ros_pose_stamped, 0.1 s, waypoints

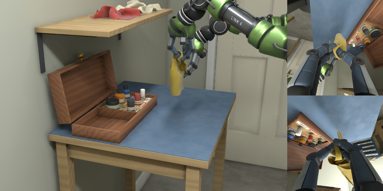R 378 -88 172, 25 53 -81, -91 42 0, 0, tips 0 -5 145, 12 4 147, -12 4 147. L 354 51 272, 7 -41 -91, 98 17 0, 0, tips 0 8 146, 12 -5 146, -12 -4 148. Base. Camera 92 1270 559, 30 -90 -33, -95 -31 0
right_pose: {position: {x: 0.3780, y: -0.0882, z: 0.1715}, orientation: {x: -0.512, y: 0.802, z: 0.165, w: 0.259}}
right_gripper: {position: 0.0000}
right_thumb: {thumb_x: 0.0000, thumb_y: -0.0055, thumb_z: 0.1454}
right_index: {index_x: 0.0115, index_y: 0.0036, index_z: 0.1473}
right_middle: {middle_x: -0.0115, middle_y: 0.0044, middle_z: 0.1467}
left_pose: {position: {x: 0.3540, y: 0.0514, z: 0.2719}, orientation: {x: 0.627, y: 0.749, z: -0.138, w: 0.165}}
left_gripper: {position: 0.0000}
left_thumb: {thumb_x: 0.0000, thumb_y: 0.0078, thumb_z: 0.1462}
left_index: {index_x: 0.0115, index_y: -0.0049, index_z: 0.1463}
left_middle: {middle_x: -0.0115, middle_y: -0.0037, middle_z: 0.1479}
base: {forward: 0.0000, left: 0.0000, turn_left: 0.000}

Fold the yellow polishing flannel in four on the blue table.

right_pose: {position: {x: 0.3663, y: -0.1045, z: 0.2257}, orientation: {x: -0.521, y: 0.817, z: 0.134, w: 0.209}}
right_thumb: {thumb_x: 0.0000, thumb_y: 0.0116, thumb_z: 0.1366}
right_index: {index_x: 0.0115, index_y: -0.0109, index_z: 0.1407}
right_middle: {middle_x: -0.0115, middle_y: -0.0085, middle_z: 0.1408}
left_pose: {position: {x: 0.3520, y: 0.0598, z: 0.2615}, orientation: {x: 0.620, y: 0.740, z: -0.167, w: 0.198}}
left_gripper: {position: 0.0009}
left_thumb: {thumb_x: 0.0000, thumb_y: -0.0116, thumb_z: 0.1367}
left_index: {index_x: 0.0115, index_y: 0.0082, index_z: 0.1399}
left_middle: {middle_x: -0.0115, middle_y: 0.0127, middle_z: 0.1398}
